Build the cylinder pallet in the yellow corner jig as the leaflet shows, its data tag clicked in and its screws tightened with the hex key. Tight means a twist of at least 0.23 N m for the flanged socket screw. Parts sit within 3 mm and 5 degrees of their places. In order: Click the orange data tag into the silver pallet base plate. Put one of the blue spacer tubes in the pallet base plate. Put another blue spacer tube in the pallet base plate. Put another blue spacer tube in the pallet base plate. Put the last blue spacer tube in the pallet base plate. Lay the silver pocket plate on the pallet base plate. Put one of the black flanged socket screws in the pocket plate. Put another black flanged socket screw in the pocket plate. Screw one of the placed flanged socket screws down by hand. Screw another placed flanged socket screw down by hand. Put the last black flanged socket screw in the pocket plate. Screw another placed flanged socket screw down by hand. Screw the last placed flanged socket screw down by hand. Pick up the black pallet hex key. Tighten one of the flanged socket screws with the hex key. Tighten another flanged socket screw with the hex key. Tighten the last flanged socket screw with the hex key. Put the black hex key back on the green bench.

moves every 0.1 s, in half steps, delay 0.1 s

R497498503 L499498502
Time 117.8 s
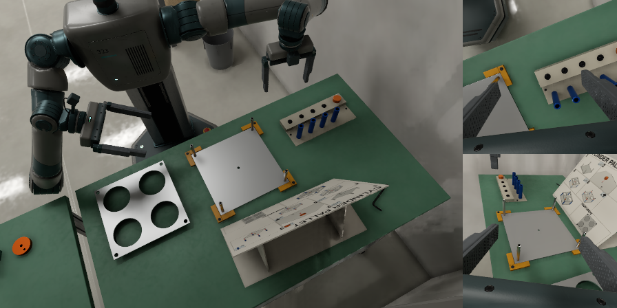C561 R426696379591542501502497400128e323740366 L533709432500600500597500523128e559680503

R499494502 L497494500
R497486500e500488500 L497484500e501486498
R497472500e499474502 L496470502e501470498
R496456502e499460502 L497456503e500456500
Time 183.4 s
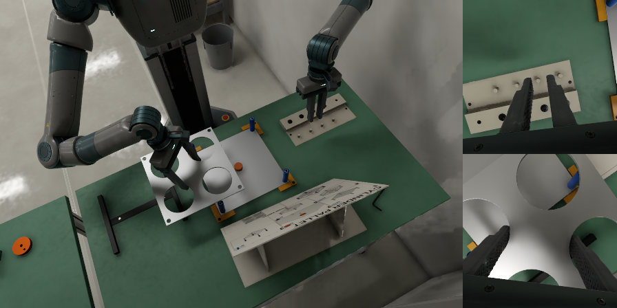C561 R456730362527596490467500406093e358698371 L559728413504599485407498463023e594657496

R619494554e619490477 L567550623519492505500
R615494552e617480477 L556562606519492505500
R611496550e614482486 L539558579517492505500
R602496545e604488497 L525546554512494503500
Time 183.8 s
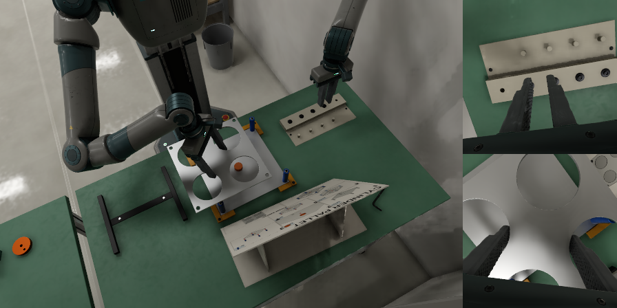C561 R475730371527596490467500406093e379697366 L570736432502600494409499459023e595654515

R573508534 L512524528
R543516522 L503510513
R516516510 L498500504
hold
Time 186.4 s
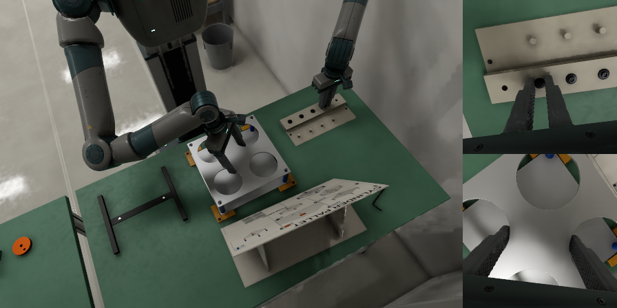C561 R491736377528596490467500406093e393698368 L573749438500600500410500457017e595657517

hold
hold
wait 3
R498500501500500500515 L498478501
R496496501 L497454500
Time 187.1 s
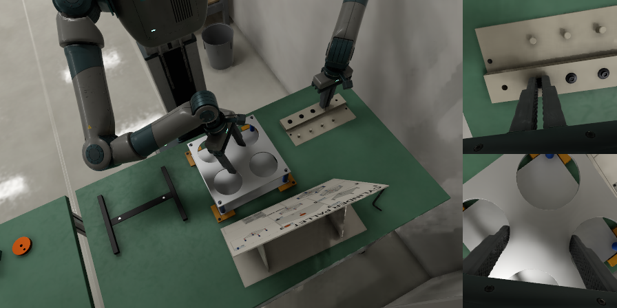C561 R491736377528596490467500406093e393698368 L573748438500600500410500457008e595657517

R491480502 L496418498500502500500
R482456504 L489394493500506500500
R462428497e480454468 L467388468500510500500
R438414486500502500480e456430453 L439400442500514500500
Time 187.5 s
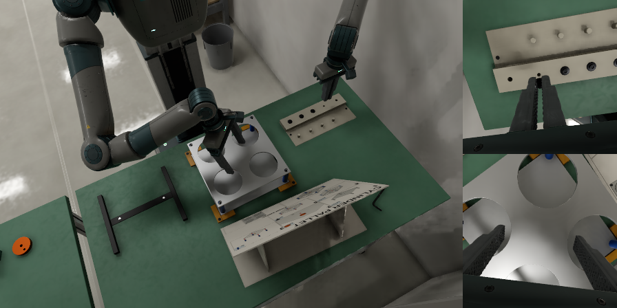C561 R489731377528596490467500406108e393697367 L573734437500600499409500458008e595653519

R405424458500512500500e420434456 L412434414503514500500e501504379
R380450432501524502461e390446470 L395468397502516499500e493516353
R363470417501538502500e367442477 L389490389502516499500
R358476411500550503461e366446489 L388496387500516500500
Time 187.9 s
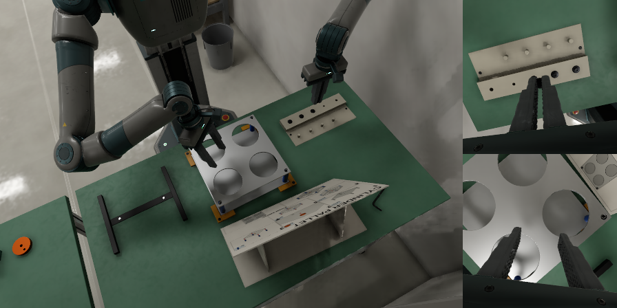C561 R473720369527596488459500409055e381687360 L558724422500600500406500467008e596653502

R358476411500558503500e372454499 L388498390498516501500
R359478412498560501500 L388498390498514501500
R359480412498560501500 L389500392497514500500
R359480412497560500500 L388500390497514500500
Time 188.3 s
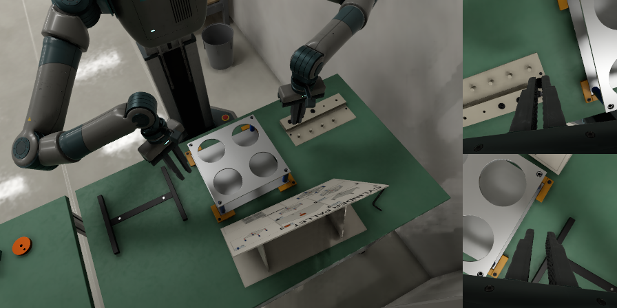C561 R448716353520596479430499428020e357678359 L538724402500600501403500476008e589657474

R367478416495560497500 L388500390497516500500
R379482425495558497500 L389498389500516500500
R406484442495550497500 L389498389500516500500
R432488456495538497500 L390498390497516500500
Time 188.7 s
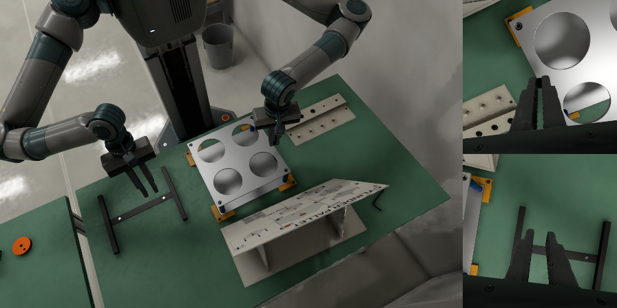C561 R428713340514595472411500454020e337673365 L521724385500600501401500484008e576660449

R463492476496524498500 L390500390497516500500
L392500389496516501500
L392500389497516500500
R501496504498500501500 L393498391496514501500
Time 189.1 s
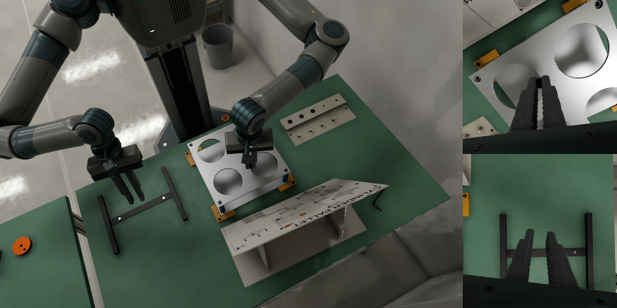C561 R419712333510594468404500471020e331672367 L499725362500600501400500495008e557660428

R501496504 L399498398497514500500
L411498410497514500500
L433498431497514500500
R502498503 L452498449496510501500
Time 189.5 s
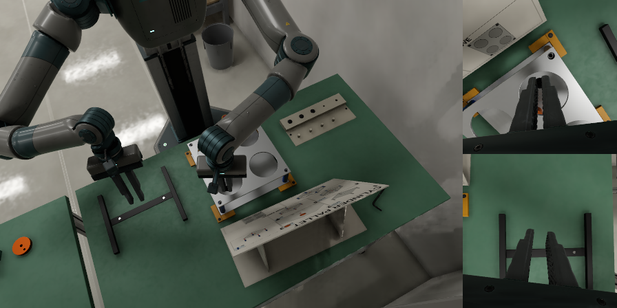C561 R419712333510594467404500471020e331672367 L483725346500600502400500502008e535658413

L475498471496506501500
hold
hold
hold
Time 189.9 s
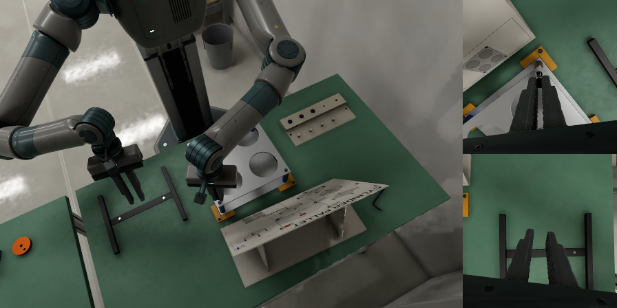C561 R419712333510594467404500471020e332672367 L477725339500600500400500507008e526657409

hold
hold
hold
R502498503 L502498506
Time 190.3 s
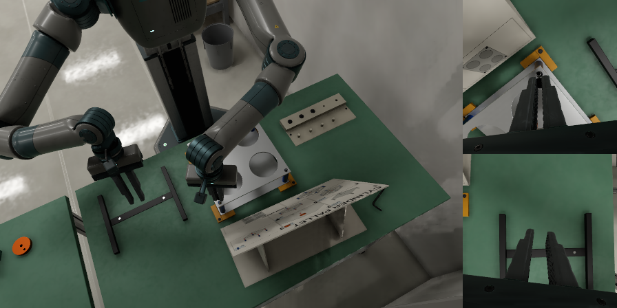C561 R419712333510594467404500471020e332672367 L477725339500600500400500507008e526657409

R504498505 L504498505
L504498505
hold
hold
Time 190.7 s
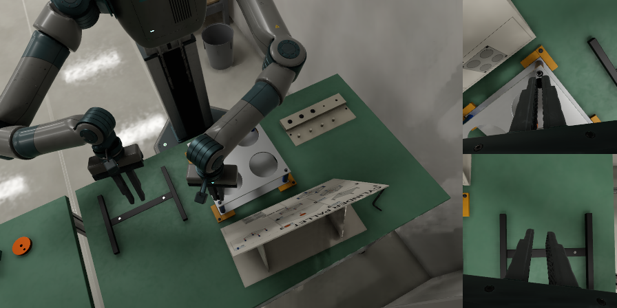C561 R419712334510594467404500471020e332672367 L477725339500600500400500507008e526657409

hold
L502508499
L502520493
L499526493
L499524496
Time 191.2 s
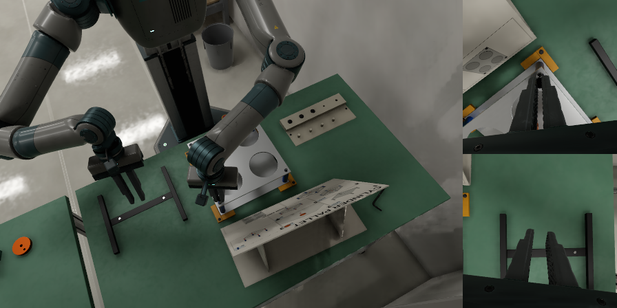C561 R419712334510594467404500471020e332672367 L477727338500600500400500507008e525658409

L500520500
L502518503
hold
hold
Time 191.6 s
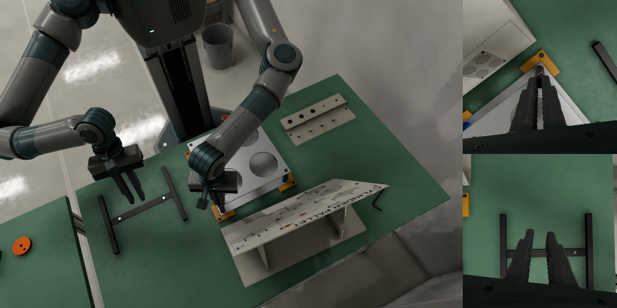C561 R419712334510594467404500471020e332672367 L477731337500600500400500507008e524660409

L500500503
hold
hold
L500498503500500500514
hold
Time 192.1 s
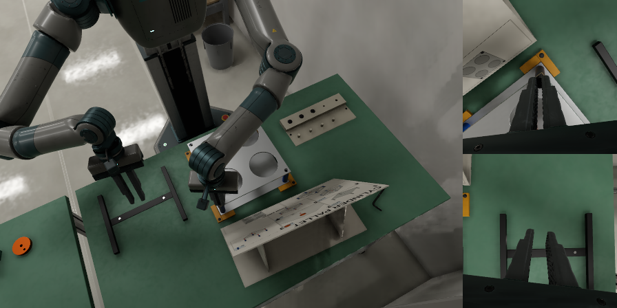C561 R419712334510594467404500471020e332672367 L477732337500600500400500507013e524660409

hold
hold
L505488506
L510470513
L529462533500498500500
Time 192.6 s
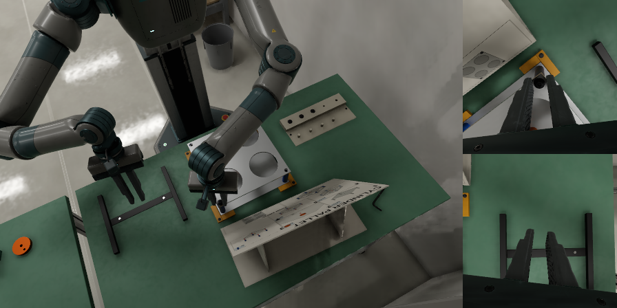C561 R419712334510594467404500471020e332672367 L477731337500600500400500507022e524660409

L555470563501496502500
L583486592501490502500
R504496505 L601496612501486502500
L607500622500482500500
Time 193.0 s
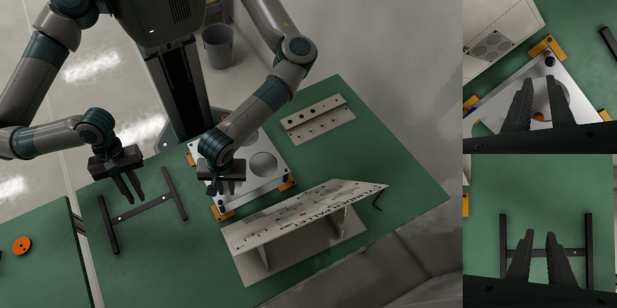C561 R419712334510594467404500471020e332672367 L483727344500600500400500506022e537659414

L609502625503482500500
L609502625503482500500
L609502625503480500500
L610504627503480500500
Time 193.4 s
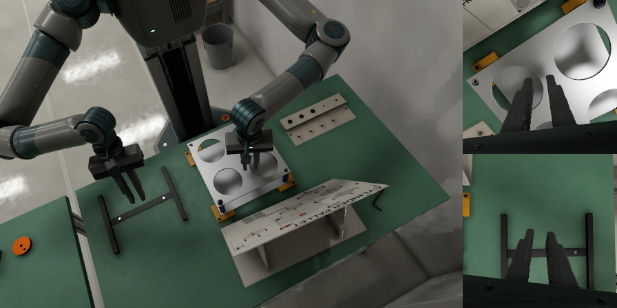C561 R419712334510594467404500471020e332672367 L504727367500600499400500494022e561661431

L610504627503480500500
L612504626503482500500
L609502625503482500500
L609502625502480499500e575488647
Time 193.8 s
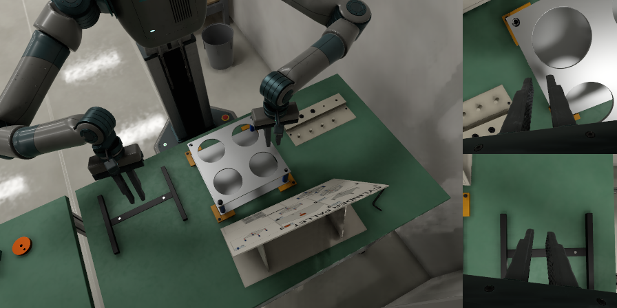C561 R419712334510594467404500471020e332672367 L521727386500600499401500484022e579662453

L609502625500480500500e564478648
L609510625500480500500
L608522624503482500500
L600538614503482500500
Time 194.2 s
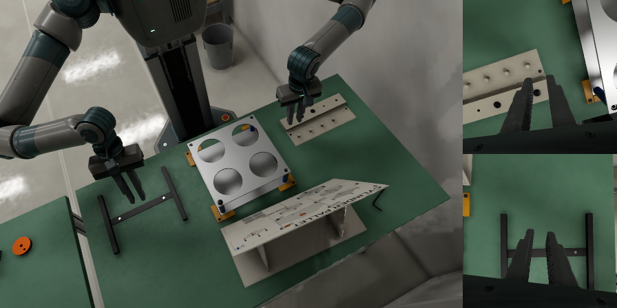C561 R419712334510594467404500471020e332672367 L542728410500600499404500471022e591659481

L587554600503482500500
L568562579502482499500
L547556557500486500500
L529538533500490500500
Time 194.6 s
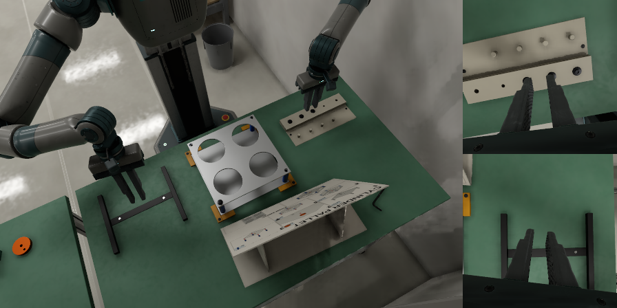C561 R420712334510594467404500471020e332672367 L558737429500600500408500460022e595658505

L514518517
hold
hold
hold
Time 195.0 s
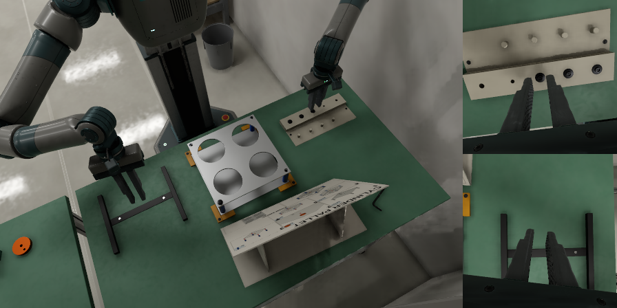C561 R420712334510594467404500471020e332672367 L562742433499600500410499456022e595658510

hold
hold
L497498500
L494498499
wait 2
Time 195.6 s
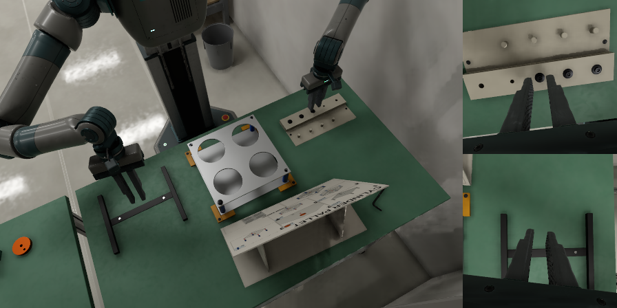C561 R420712334510594467404500471020e332672367 L562742433499600500410500456022e595659510

hold
L500514503499500498494
L500528503
L500536503
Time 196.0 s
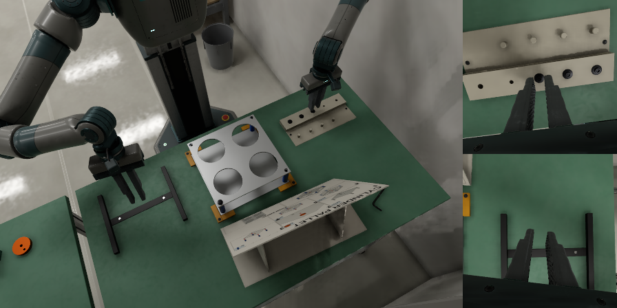C561 R420712334510594467404500471020e332672367 L562743433500600500410500456016e595659510

L500530503
L500520503
hold
hold
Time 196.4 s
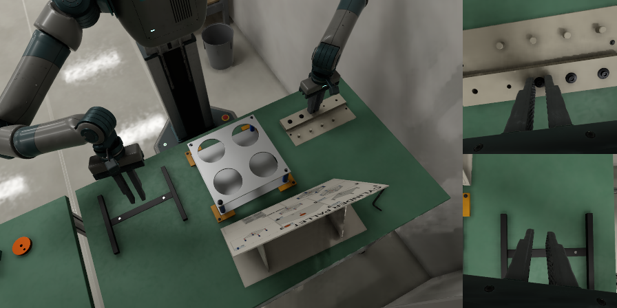C561 R420712334510594467404500471020e332672367 L562749433500600500410500456016e594661509

hold
L498498501500500500484
hold
hold
hold
